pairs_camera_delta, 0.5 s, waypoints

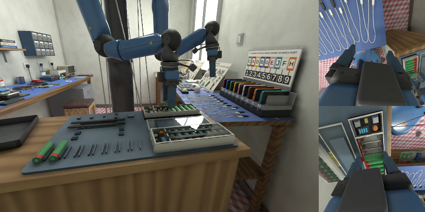R 37 -21 587, -1 94 33, -21 -33 92, 64. L 289 -174 791, 11 96 25, -33 27 -91, 94. Base. Camera 1102, 1 -94 -33

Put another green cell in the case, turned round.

R: position x=-3 y=+10 z=+4 rotation rx=+0.0 ry=-0.1 rz=-0.1 grip=-14 | L: position x=+0 y=+0 z=+0 | base forward=+0 left=+0 turn_left=+0.0
